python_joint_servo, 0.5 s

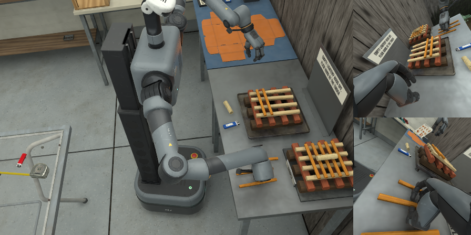R joints 26 74 -43 101 110 -58 -68, 489 -293 822, -1 0 -100, 12 99 0, 8, tips 17 29 108, 25 63 109, 6 44 75, -13 40 67. L joints 67 113 -78 141 92 -32 6, 463 266 1004, 1 0 -100, -77 63 -1, 25, tips 17 -26 124, 25 -67 125, 6 -68 124, -13 -40 67. Torso joints 665. Base. Camera 350 -1026 2100, -15 61 -77, 99 14 -9
right.servo_j([0.460, 1.298, -0.745, 1.766, 1.912, -1.012, -1.191])
right.gripper.move(0.008)
right.move_thumb(0.017, 0.029, 0.108)
right.move_index(0.025, 0.063, 0.109)
right.move_middle(0.006, 0.044, 0.075)
right.move_ring(-0.013, 0.040, 0.067)
left.servo_j([1.165, 1.968, -1.357, 2.453, 1.598, -0.557, 0.101])
left.gripper.move(0.025)
left.move_thumb(0.017, -0.026, 0.124)
left.move_index(0.025, -0.067, 0.125)
left.move_middle(0.006, -0.068, 0.124)
left.move_ring(-0.013, -0.040, 0.067)
torso.move(0.665)
base.move(0.000, 0.000, 0.000)

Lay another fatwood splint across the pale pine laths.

right.servo_j([0.463, 1.293, -0.757, 1.757, 1.911, -1.003, -1.200])
right.gripper.move(0.001)
right.move_thumb(0.017, 0.032, 0.107)
right.move_index(0.025, 0.058, 0.108)
left.servo_j([1.163, 1.965, -1.357, 2.451, 1.595, -0.557, 0.103])
left.move_middle(0.006, -0.067, 0.124)
left.move_ring(-0.013, -0.040, 0.066)
